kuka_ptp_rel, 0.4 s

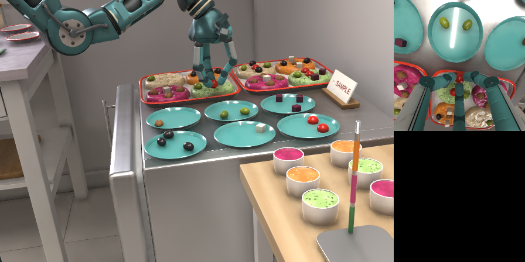R joints -38 27 86 -27 -82 -140, 499 266 912, 1 0 -100, -99 10 -1, 15, tips 0 -16 153, 15 8 153, -12 7 152. Torso joints 727. Base. Camera 601 -752 1235, -14 90 -41, 99 11 -8

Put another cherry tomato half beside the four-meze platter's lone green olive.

PTP_REL {A1 -11.76, A2 -0.24, A3 0.50, A4 -4.20, A5 -4.40, A6 7.25}
GRIP(0.5)
SET_index({index_x -0.1, index_y 0.9, index_z 0.2})
